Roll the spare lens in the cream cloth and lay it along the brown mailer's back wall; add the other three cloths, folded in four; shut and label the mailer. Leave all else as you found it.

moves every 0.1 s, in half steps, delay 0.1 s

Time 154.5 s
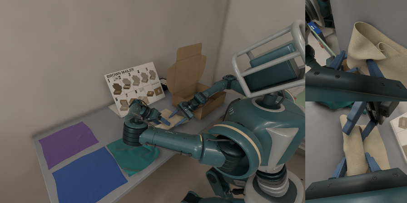C531 R527648436430571491443452566053e626606486 L515647428575566503447557562065e481593353

R500502502476500480500 L488486499522500520510
R498502500474500479500e488486497 L490488499524500520500
R498502500476500478500 L492490499524500520503
R500502500476500478500 L494492499524500520500
R500500500474500479500 L496492498524500520500
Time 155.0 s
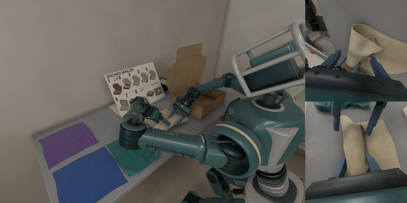C531 R526648436444579475436478574053e624603485 L512644427562576518438533571087e480587344

R500500502474500479500 L498496496524500522500
R498500502476500480500 L500498498524500522500
R498500500476500478500 L502500498524500520500
R500500500476500478500 L502502498524500520500
R500500500474502479500 L502504500524500520500
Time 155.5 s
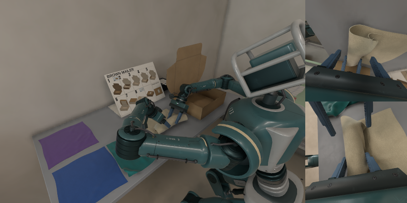C531 R526648437461581456435510575053e620606484 L512643427546581536435503576087e480585333

R498500500474502481500 L504504502524500520495
R498500500474500481500 L504508504524500520500
R500500500476500478500 L505510506524500520496
R500500502476500478500 L503510508526500521496e502496484
R498500500476500480500 L503512510524500520496e503490494
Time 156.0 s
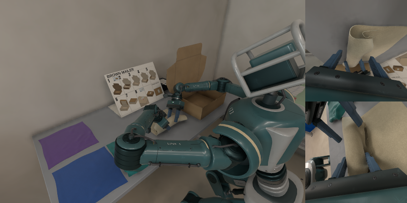C531 R526648437477574437440540569053e614610481 L513645428530578555437473573081e480586326

R500500500480500484500 L503514512518500516496e500498500
R500502500485500487500 L503514510513500511496e498506502
R500504500491500491500 L503508506509500505497e498504500
R502506498 Le500498502
hold
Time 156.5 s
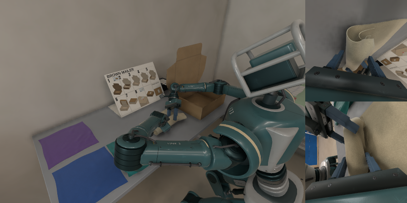C531 R525647437486565426447558561053e609612479 L513648430520571567442453567071e480585325

hold
hold
hold
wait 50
L502500498500500502496
L502500498502500502500
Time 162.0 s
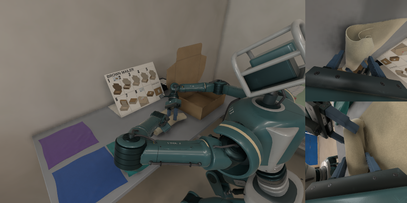C531 R525647437486565426447559561053e609612478 L513648430520571567443453567071e481585325

L502500498502500502496
L500500500500500500496
L500500500500500500496
L500500500500500500496
L500500500500500500496
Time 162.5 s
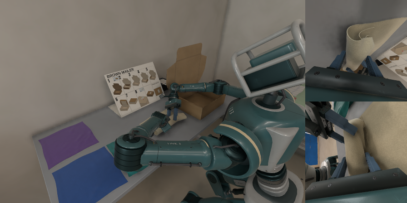C531 R525647437486565425447559561053e609612478 L514647430519571568443452566059e481585325

L498500500500500500496
L500500500500500500496
L500500500500500500496
L500500502500500500496
hold
R502508498500498500513 L498500502500500500496
R502504498
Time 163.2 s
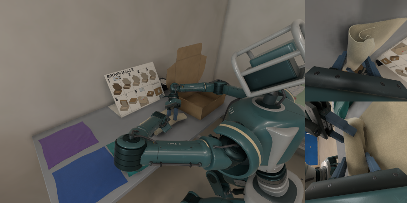C531 R525647437486565425447559561053e609612479 L514647430519571568443452567053e481585325

R502502500500500498500
hold
L500500500
hold
hold
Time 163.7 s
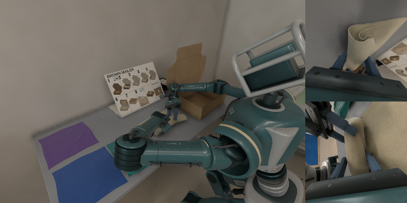C531 R526646437486565425447559561061e609612479 L514647430519571568443452567053e481585325

hold
hold
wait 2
R500502504506500503509 L498500500495500494500
R503496508513500509516 L498500502489500491500
R503492514520500514500 L498500502482500486500
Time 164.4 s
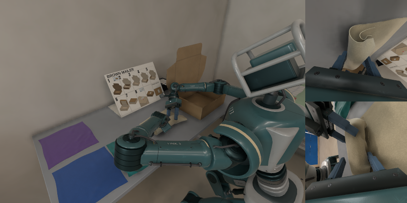C531 R526646437486566426446557561070e609612479 L514648429520572567442454567053e481585325

R504490516524500518507 L500500500478500482500
R503488510526500521500 L500498500476500480500
R505488506526500521504 L500498500474500479500
R505490506524500522500 L500500500474500479500
R502494504524500522500 L500500500476500478500
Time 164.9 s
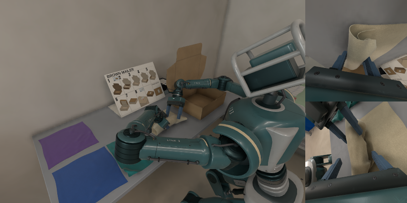C531 R527643440473577442438533571090e616607483 L513647430533579551436479574053e480585331

R502496502524500520500e525478508 L500500500476500478500e501498532
R504498500526500519500 L500500500476500480500
R504500498526500521500 L500500500474500481500
R500502496524500522500 L500500500474500479500
R500504498524500520500 L500500500476500478505
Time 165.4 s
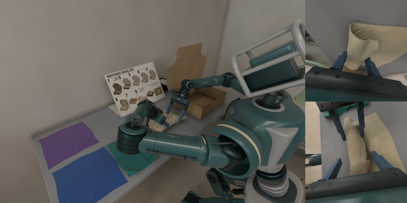C531 R528642440456581461434501575090e624602485 L513647430550581532435511575053e480585340

R500506496524500520496 L500500500476500480500
R498508496524500522500 L500498500476500480500
R494508497524500522496 L500498500476500478500
R492512497524500520496 L500498502476500478500
R490512497524500520500 L498498502476500480500
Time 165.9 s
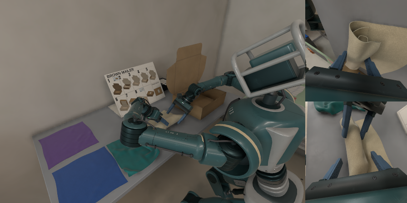C531 R527644439440577480437470572086e627600486 L513647430566574513440541569053e481589349

R490514499520500516496 L500500500480500484500
R490514499513500511500e494510499 L500498500487500489500
R494510497507500505495e494504499 L500498500493500493500
R498502498
hold
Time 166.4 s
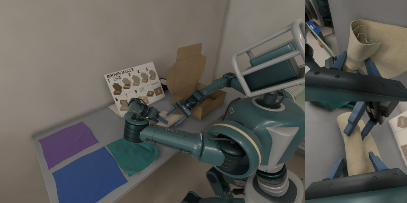C531 R525647439430571491443452566073e626603486 L513647430576565503447559561053e482592357

hold
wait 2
R498500502500500500496
R496500504
R496500502500500502496
R500498500500500502496
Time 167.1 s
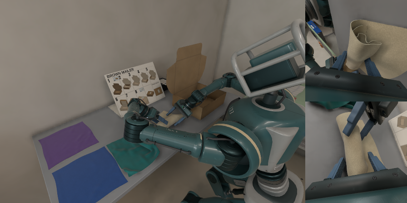C531 R524647439430571491442452566069e626603486 L513647430576565503447559561053e482592357

R502498500500500500496
R500500500502500500496
R500500500500500500496
R500500500500500500496
R500500500500500500496
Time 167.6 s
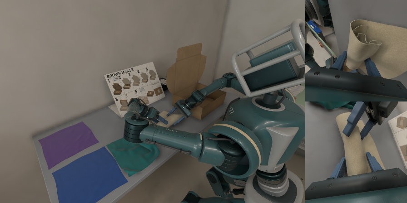C531 R524647439430571491443452566059e626603486 L513647430576565503447559561053e482592357

R500500500500500500496
R500500500500500500496
hold
R498500500500500500496 L502498500500502500517
L500496500
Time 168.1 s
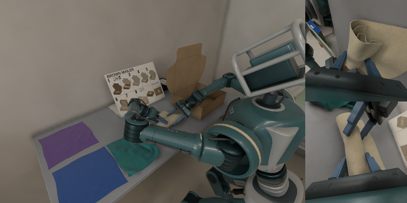C531 R524647439430571491443452566054e626603486 L513647430576565503447559561053e482592357

L500494500
R500498500
hold
hold
R500498502496500496500 L496496498504500504508
R500498502489500491500 L490490499511500509515
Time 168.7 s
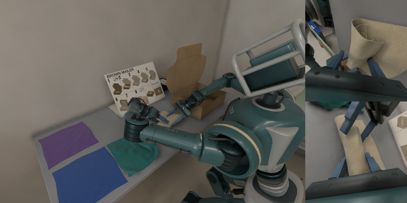C531 R524647439430571491442452566054e625603485 L513646430576565502447559562070e482592357

R500498500482500486500 L488486499518500516500
R502500500476500482500 L488486497522500520511
R502500500474500481500 L490488497524500520500
R500500500476500478500 L494492497524500520503e496480460
R500498498476500478500 L496492496526500521500e498478458
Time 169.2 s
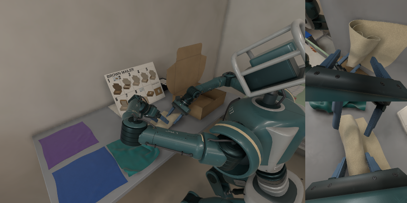C531 R524647439441578478437473573053e624601485 L510643430565575514440539570090e481588348

R500498498476502480500 L498494496526500521500
R500500500476502480500 L500496496524500520500
R500498500474500481500 L500498496524498520500
R500498500474500481500 L502500498524498522500
R500498500476500478500 L504502498524500522500
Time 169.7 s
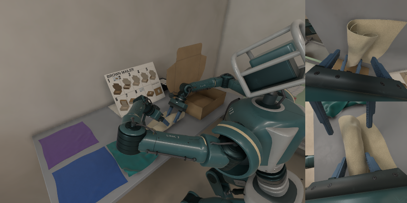C531 R524647439458581459435504576053e620604484 L510641429549581533435508575093e480584337

R500498500476500478500 L504504500524500520500
R500498500476500480500 L504506500524500520495
R502500500476500480500 L504508502524500522500
R500498500474500481500 L504510504526500521496
R500498500474500481500 L505512506524500520496e503494486
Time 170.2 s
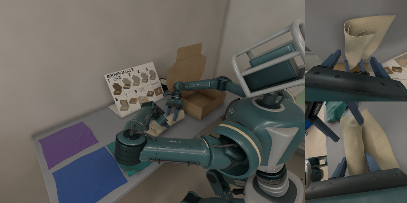C531 R524647439474576440439535571053e613608481 L511643429532579552436477574088e481584328

R500498498476500480500 L505512510524500520496
R500498500482500484500 L505514512520500516496
R500498500487500487500 L505514508513500511495
L502508504507502505500
L500502502
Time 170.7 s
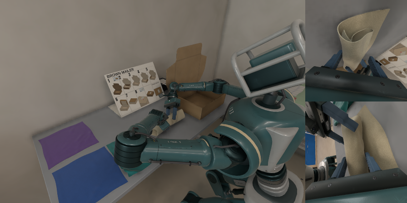C531 R524647439486566426447558562053e607611478 L512646431519571567442453567076e481583326

R500500500498500500500
hold
hold
hold
hold
L502500498500500500496
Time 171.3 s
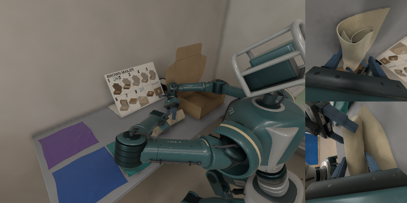C531 R524647439487565425447559561053e607611478 L512647432519571568443452567076e481584326

L504500496
L504500496500498500496
hold
L500500500500500500496
hold
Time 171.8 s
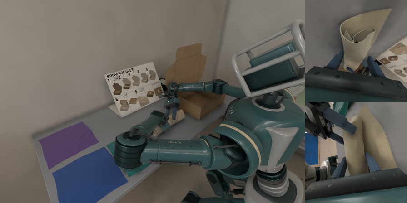C531 R524647439487565425447559561053e607611478 L513647431519571568443452566065e481584326

L500500500500500500496
hold
L500500500500500500496
hold
L500498502500500500496
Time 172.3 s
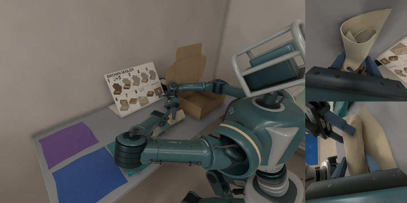C531 R524647439486565425447559561053e607611478 L513647431519571568443452566057e481584326

hold
R502498500500498500519 L500498500502500502496
R502496498
R500496498500500500500 L498500500500500500496
R500498500
